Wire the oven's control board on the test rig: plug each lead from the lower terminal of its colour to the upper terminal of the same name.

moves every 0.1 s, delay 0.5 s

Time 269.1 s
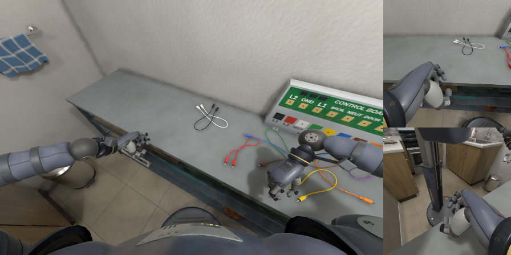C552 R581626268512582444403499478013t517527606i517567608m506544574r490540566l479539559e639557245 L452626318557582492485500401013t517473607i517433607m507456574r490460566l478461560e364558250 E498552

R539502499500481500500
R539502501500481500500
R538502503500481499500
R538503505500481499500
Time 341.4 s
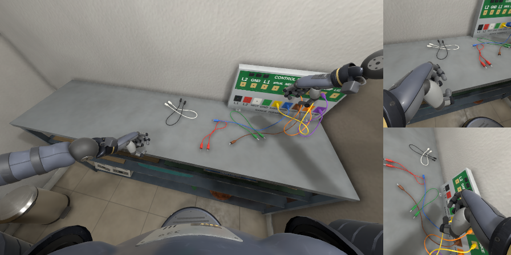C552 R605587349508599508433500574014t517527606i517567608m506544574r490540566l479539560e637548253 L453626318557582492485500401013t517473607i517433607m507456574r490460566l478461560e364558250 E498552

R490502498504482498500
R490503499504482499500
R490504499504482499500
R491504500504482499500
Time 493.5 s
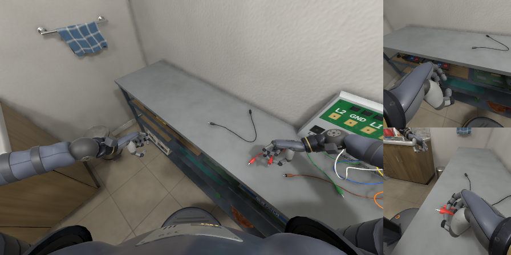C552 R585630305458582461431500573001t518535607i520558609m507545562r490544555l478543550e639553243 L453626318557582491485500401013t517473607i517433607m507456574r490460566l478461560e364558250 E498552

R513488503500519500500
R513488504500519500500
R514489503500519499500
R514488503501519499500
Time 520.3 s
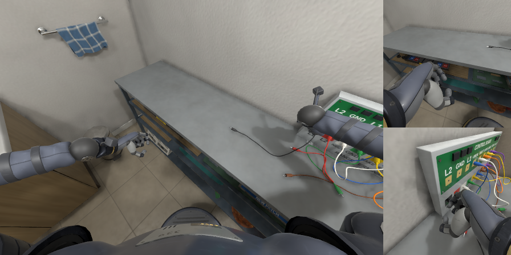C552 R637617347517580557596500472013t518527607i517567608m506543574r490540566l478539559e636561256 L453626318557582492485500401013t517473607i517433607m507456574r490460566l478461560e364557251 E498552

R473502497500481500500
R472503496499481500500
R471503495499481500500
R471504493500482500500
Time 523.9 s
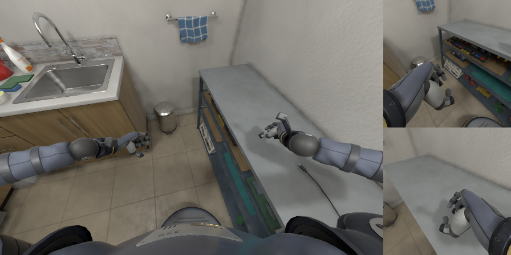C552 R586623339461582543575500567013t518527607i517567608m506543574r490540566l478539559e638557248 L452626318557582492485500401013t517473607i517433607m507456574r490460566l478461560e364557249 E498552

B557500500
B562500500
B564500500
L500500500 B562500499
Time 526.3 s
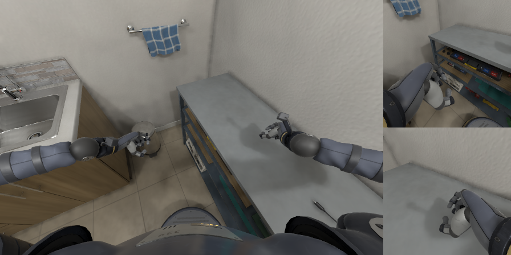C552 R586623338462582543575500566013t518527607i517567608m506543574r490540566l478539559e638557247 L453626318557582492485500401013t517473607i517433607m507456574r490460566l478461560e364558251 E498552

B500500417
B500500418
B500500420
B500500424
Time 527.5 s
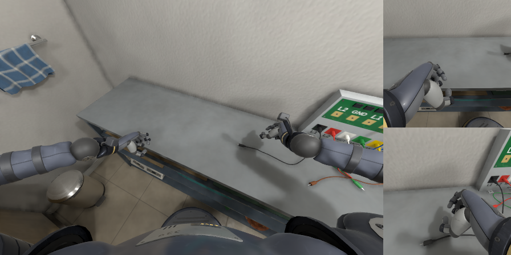C552 R587623338462582543575500566013t518527607i517567608m506543574r490540566l478539559e638557246 L453626318557582491485500401013t517473607i517433607m507456574r490460566l478461560e364558251 E498552

L499500499 B500500489
R499499500 L498500499
hold
hold
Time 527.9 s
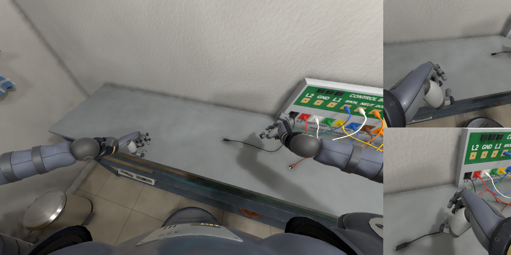C552 R586623338462582543575500566013t518527607i517567608m506543574r490540566l478539559e638557246 L453626318557582491485500401013t517473607i517433607m507456574r490460566l478461560e364558251 E498552

hold
hold
R492500501500497500500
R482501502500493500500
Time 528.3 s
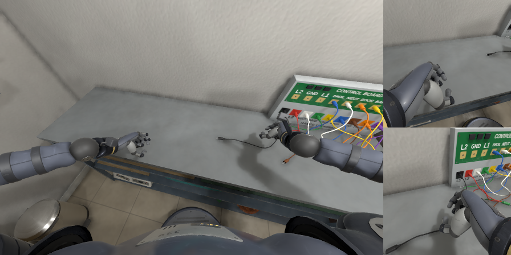C552 R586623338462582543575500566013t518527607i517567608m506543574r490540566l478539559e638557247 L452626318557582491485500401013t517473607i517433607m507456574r490460566l478461560e364558250 E498552

R476503504500488500500
R474505505500485500500
R472507505500483500500
R471509505500481500500
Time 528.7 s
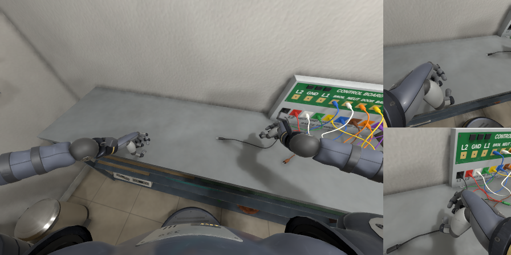C552 R586623338462582543575500566013t518527607i517567608m506543574r490540566l478539559e638557247 L452626318557582492485500401013t517473607i517433607m507456574r490460566l478461560e364558250 E498552

R470510505500481500500
R471511505500482500500
R472513505500482500500
R474514505501483500500
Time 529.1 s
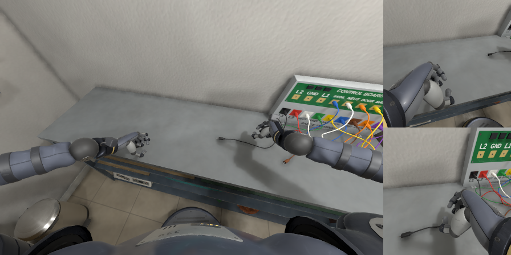C552 R575625340454582535561500579013t518527607i517567608m506543574r490540566l478539559e638560250 L452626318557582492485500401013t517473607i517433607m507456574r490460566l478461560e364558250 E498552

R478515504501486500500
R481514503500490500500
R485513503500495500500
R490511502
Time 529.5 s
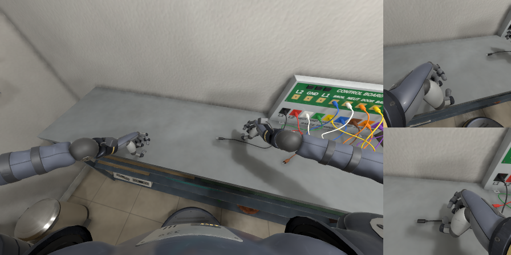C552 R562629342447582521537501593013t518527607i517567608m506543574r490540566l478539559e636566256 L452626318557582492485500401013t517473607i517433607m507456574r490460566l478461560e364558250 E498552

R495506500500500500500
hold
hold
hold
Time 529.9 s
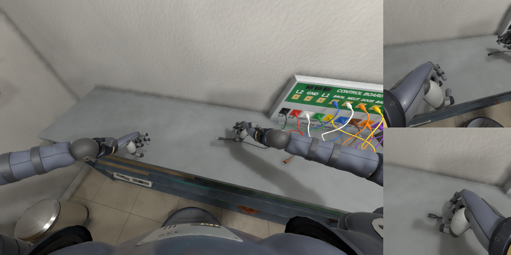C552 R553636343444582511519500598013t518527607i517567608m506543574r490540566l478539559e632571262 L452626318557582492485500401013t517473607i517433607m507456574r490460566l478461560e364558250 E498552

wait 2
R493507501500497500500e497501507
R486514502500493500500
R483516503500494500500
R484516502500496500500
R486514501
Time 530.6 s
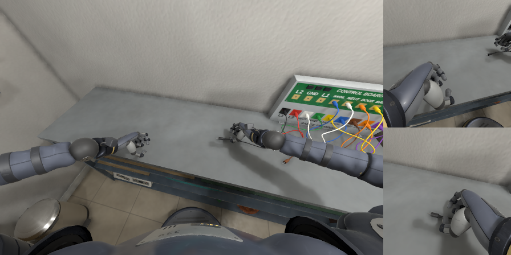C552 R551638343444582511519500598013t518527607i517567608m506543574r490540566l478539559e631573264 L452626318557582492485500401013t517473607i517433607m507456574r490460566l478461560e364558250 E498552

R490512501
R494510501
R497508500
R498504500
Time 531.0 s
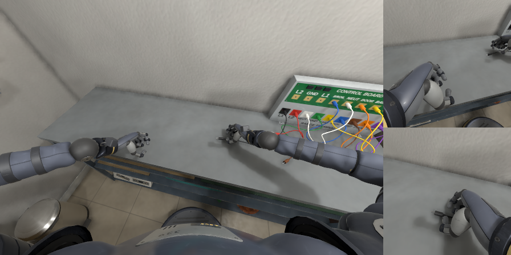C552 R546643344443582507512500599013t518527607i517567608m506543574r490540566l478539559e629576268 L452626318557582492485500401013t517473607i517433607m507456574r490460566l478461560e364558250 E498552

R499502500
hold
Rl501499500
Rt500505500i501496500
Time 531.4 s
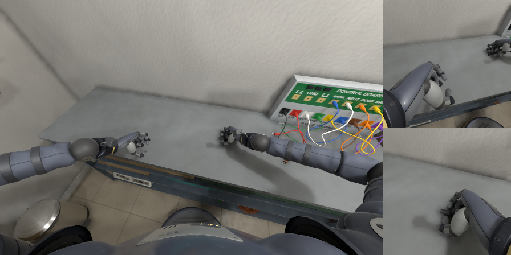C552 R542648344443582506511500599013t518527607i517567608m506543574r490540566l478539559e626581270 L452626318557582492485500401013t517473607i517433607m507456574r490460566l478461560e364558251 E498552

Ri501495500
Ri501495500
Rt500502500i500495500
Ri500495500
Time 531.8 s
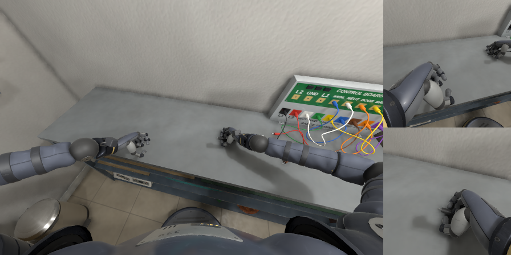C552 R541649345443582506511500599013t518527607i517567608m506543574r490540566l478539559e625582270 L452626318557582492485500401013t517473607i517433607m507456574r490460566l478461560e364558251 E498552

Rt500502500i500495500
Rt500503500i500499500
Rt500501499i500498499
Rt500504497i501495497m500500498r500500498l500501499
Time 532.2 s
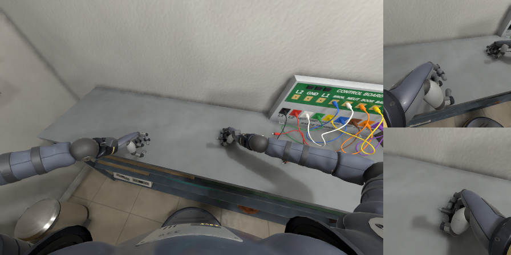C552 R541649344443582506511500599007t518531607i518562608m506543574r490540566l479539559e625582270 L452626318557582492485500401013t517473607i517433607m507456574r490460566l478461560e364558250 E498552

Rt501507496i502492496m500500497r500500497l500500497
Rt500505497i501494497m500500497
Rt501506498i501493497m500500497r500500497l501500497
Rt500505498i500494498m500500497r500500497
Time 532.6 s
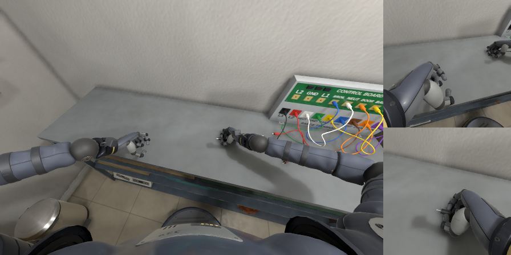C552 R541649344443582506511500599003t518533607i518558608m506543574r490540566l479539559e625582270 L452626318557582492485500401013t517473607i517433607m507456574r490460566l478461560e364558250 E498552

Ri501494498m500500497l501501498
Ri501494497m500500497r500500497l500500498
Rm500500497l500500498
R500498500t501510495i502490494r500501498l500501498
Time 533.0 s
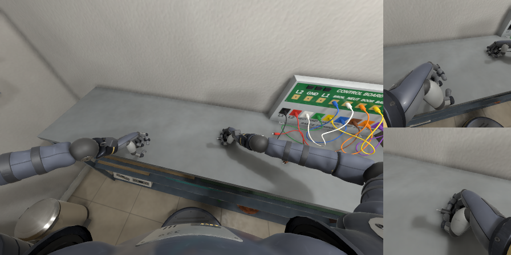C552 R541649344443582506511500599001t518534606i519557607m506543571r490540563l479539557e625582270 L452626318557582492485500401013t517473607i517433607m507456574r490460566l478461560e364558250 E498552

R501495500t501514493i503486492m500501498
R502492500m500501498r499501498l500501499
R504489501i503486492r499501498l500501499
R508485502t502515492m500501498
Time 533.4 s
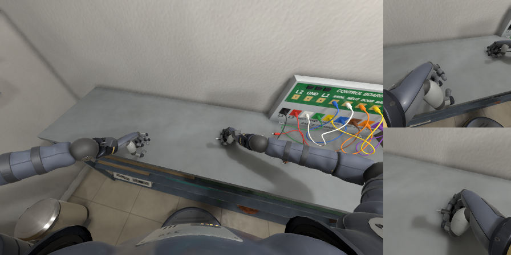C552 R541649344443582506511500599001t518534606i518557608m507543567r491540560l479540554e625582270 L452626318557582492485500401013t517473607i517433607m507456574r490460566l478461560e364558250 E498552

R512483504r500501499l500501499
R513485504
R511488503
R506493502r500501499
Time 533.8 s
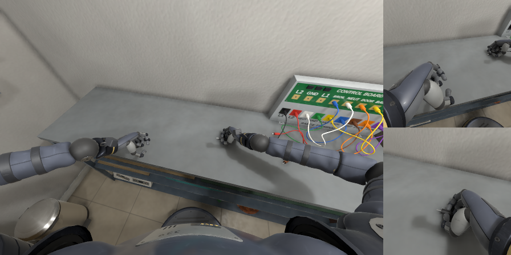C552 R542648344443582506511500599001t518534606i518557608m507544565r490541558l479541552e626581270 L452626318557582491485500401013t517473607i517433607m507456574r490460566l478461560e364558250 E498552

R502497500
R501499500
hold
hold
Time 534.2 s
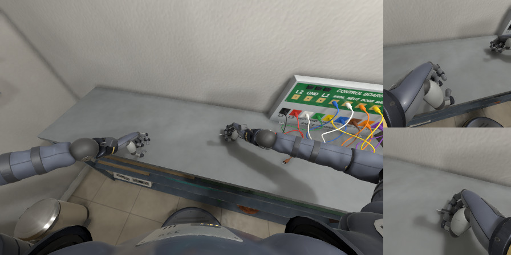C552 R546641346443582506511500599002t518534606i518557608m507545563r490542557l478542551e628575269 L452626318557582492485500401013t517473607i517433607m507456574r490460566l478461560e364558250 E498552

hold
R504495501
R509489502
R515482502500501500500
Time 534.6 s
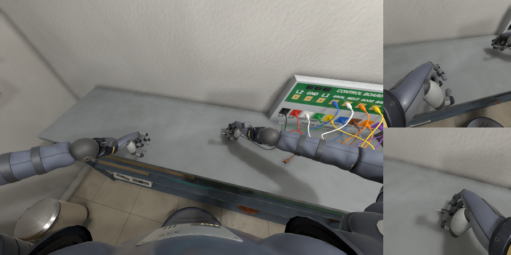C552 R548639346443582506511500599002t518534606i518557608m507545563r490543556l478542551e629574268 L452626318557582492485500401013t517473607i517433607m507456574r490460566l478461560e364558250 E498552

R520478502500503500500
R524475503500508500500
R526472504500512500500
R528472505499515500500
R529472505499517500500
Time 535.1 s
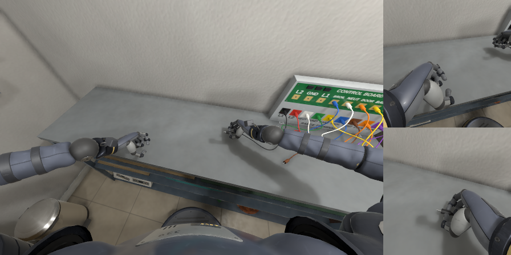C552 R550636347443582506511500599002t518534606i518557608m507545563r490543556l478542551e630572267 L452626318557582491485500401013t517473607i517433607m507456574r490460566l478461560e364558250 E498552

R530474504500518499500
R531475503500519499500
R532476503500519499500
R533476502500518500500
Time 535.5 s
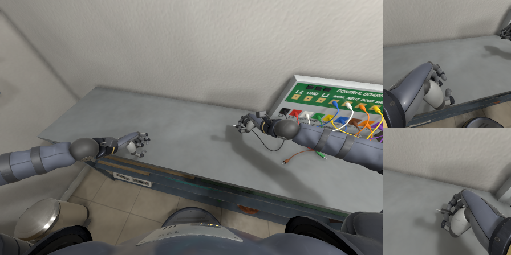C552 R561625348444582514524500597002t518534606i518557608m507545563r490543556l478542551e634565261 L452626318557582491485500401013t517473607i517433607m507456574r490460566l478461560e364558250 E498552

R534478502499518500500t501514492i503486491
R534479501499518499500
R535480500500518499500t501516491i503485490
R536482499500518500500t501514492i503486491
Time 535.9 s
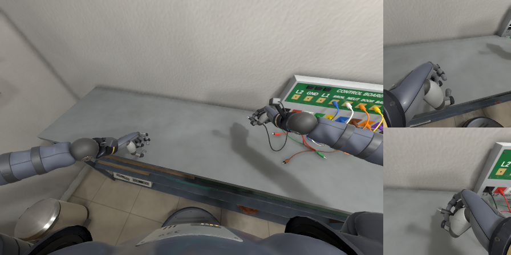C552 R574614351451582528549500587002t518534606i518557608m507545563r490543556l478542551e636560255 L452626318557582491485500401013t517473607i517433607m507456574r490460566l478461560e364558250 E498552

R537484499499518500500
R537485499499518499500
R537488499499519499500
R538490499500519499500
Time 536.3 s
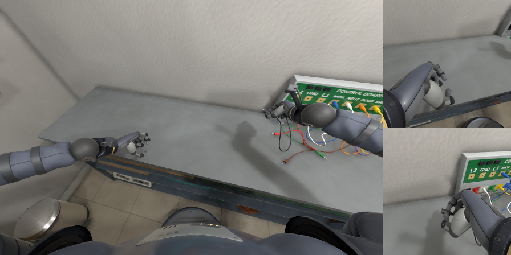C552 R587606352459583538568500573002t518534606i519557608m507545563r490543556l478542551e638556251 L452626318557582492485500401013t517473607i517433607m507456574r490460566l478461560e364558251 E498552

R538491499500518500500
R538493499499518500500
R537496499499518500500
R536499499499518499500
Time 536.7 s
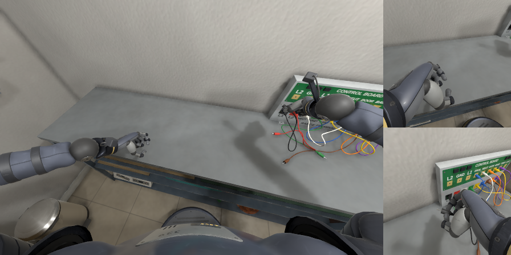C552 R606598351473583548587500549002t518534606i518557608m507545563r490543556l478542551e639553247 L452626318557582492485500401013t517473607i517433607m507456574r490460566l478461560e364558251 E498552

R535502500499519499500
R534504500500519500500
R532506502500518500500e498502512 Le499500500
R531508503499518499500
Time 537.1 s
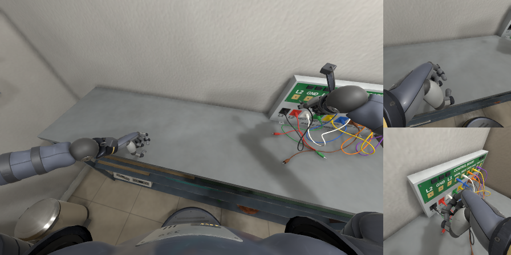C552 R621595351485584553596501527002t518534606i518557608m507545563r490543556l478542551e639552246 L452626318557582492485500401013t517473607i517433607m507456574r490460566l478461560e364558251 E498552

R531512507499517499500
R531517511499514500500
R527516515500508500500
R521514518t502516491i503485490
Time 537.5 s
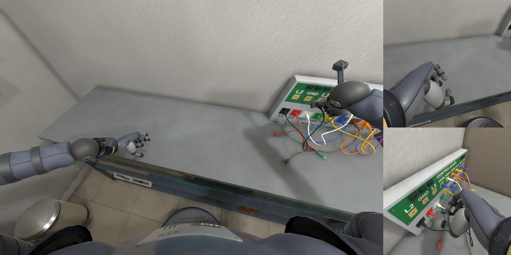C552 R638596351502584554600501496002t518534606i518557608m507545563r490543556l478542551e638554249 L452626318557582492485500401013t517473607i517433607m507456574r490460566l478461560e364558250 E498552

R513510516500501500500t502519489i504482488
R506506512t503521487i505480486
R502502507
Rt502517490i504483489m500500499r499501499l500500499
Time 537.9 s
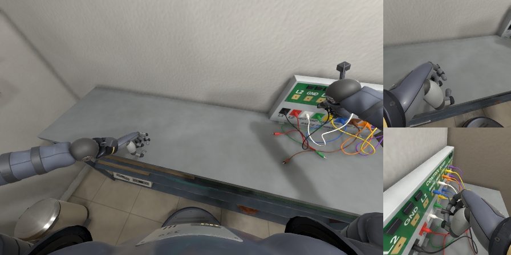C552 R652601354513585551597500474002t518534606i518557608m507545563r490543556l478542551e637556256 L452626318557582492485500401013t517473607i517433607m507456574r490460566l478461560e364558250 E498552

Rt501514492i503486491
hold
hold
hold
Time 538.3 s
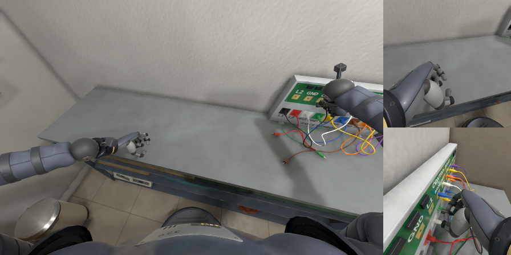C552 R657605360514585551596501472001t518534606i518557608m507545563r490543556l478542551e634559263 L452626318557582492485500401013t517473607i517433607m507456574r490460566l478461560e364558250 E498552

hold
R500500503
R500501506
R500501507
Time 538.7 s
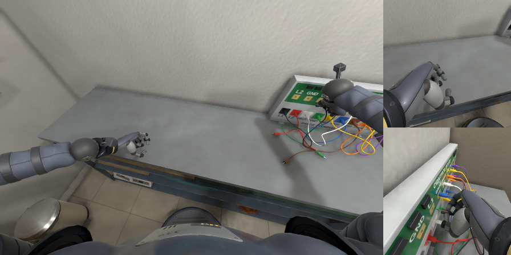C552 R657605361514585551596500473002t518534606i519557608m507545562r489543555l478542550e634560263 L452626318557582492485500401013t517473607i517433607m507456574r490460566l478461560e364558251 E498552

R501500506
R501500504
R501500503
hold
R500499502
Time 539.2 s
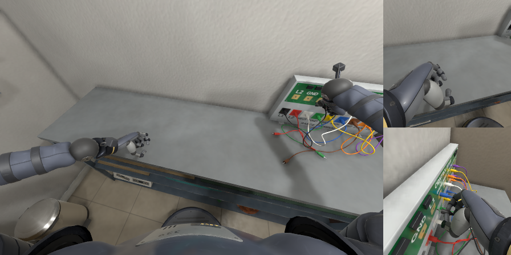C552 R657605362514585551596500473002t518534606i519557608m507545562r489543555l478542550e634560265 L452626318557582492485500401013t517473607i517433607m507456574r490460566l478461560e364558251 E498552

hold
hold
hold
hold
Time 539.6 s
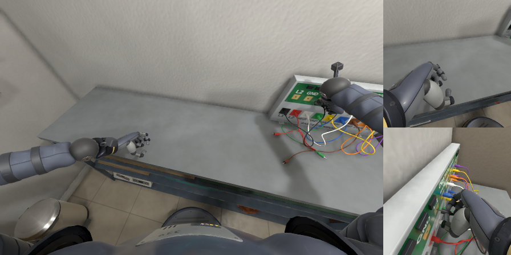C552 R658606364514585551596500473002t518534606i519557608m507545562r489543555l478542550e633561266 L452626318557582492485500401013t517473607i517433607m507456574r490460566l478461560e364558250 E498552

hold
R500499501t502513493i503487492m500500501l500500501
R500498502499501500500t501512494i502488493
R500497503498502500500t501511495i502489494
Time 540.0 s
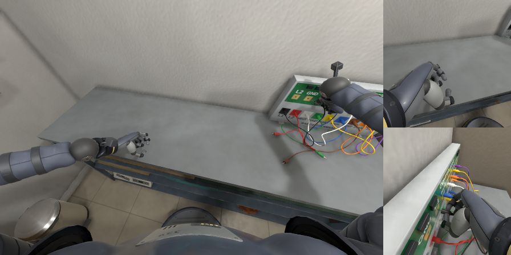C552 R658606365514585551596500472002t517534606i519557608m507545562r489543555l478542550e632561267 L452626318557582492485500401013t517473607i517433607m507456574r490460566l478461560e364558250 E498552

R500498504498502500500i502488493
R499499506t502513493i500486491
R500499506499502500500t503515492i503485490
R500499507500502500500t503516491i503484489
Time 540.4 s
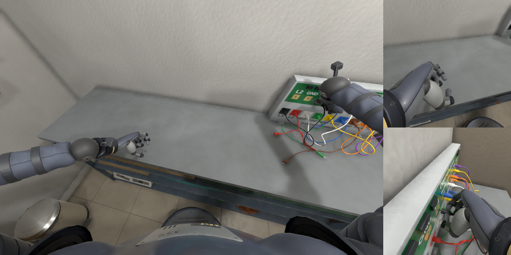C552 R658606365514585551596500473002t517534606i518557608m507545562r489543555l478542550e632561267 L452626318557582492485500401013t517473607i517433607m507456574r490460566l478461560e364558250 E498552

R500500509500502500500t503518489i502482487
R500500509500502500500t504520488i503481486
R501500509
R500500508t505519489
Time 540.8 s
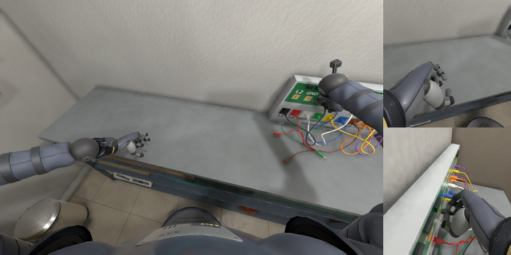C552 R658605366516586548595500470002t517534606i520557609m507545563r489543555l477542551e631561270 L452626318557582492485500401013t517473607i517433607m507456574r490460566l478461560e364558251 E498552

R500500507501500500500
R500500507
hold
hold
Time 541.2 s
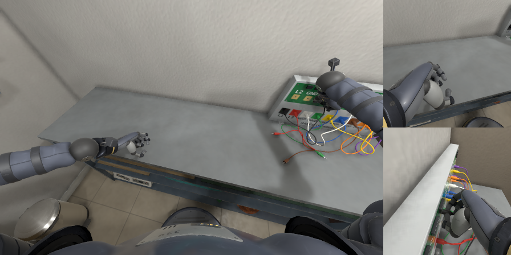C552 R659605368517586547594500466001t516534606i519557609m507545563r489543555l477542551e630562274 L452626318557582492485500401013t517473607i517433607m507456574r490460566l478461560e364558251 E498552

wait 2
R500499508t506521488i504479485
R501499509t507521487i505479484
Rt505521486
R501499509
hold
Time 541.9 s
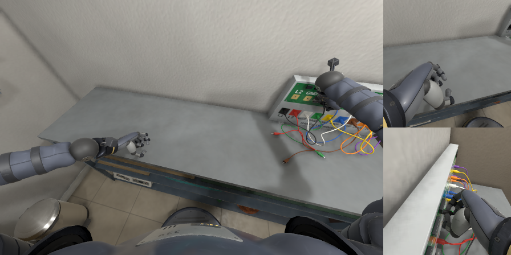C552 R659605369517586548594500466001t515535606i519557609m507545563r489543555l477542551e629562275 L452626318557582492485500401013t517473607i517433607m507456574r490460566l478461560e364558251 E498552

R501499509
hold
hold
hold
hold
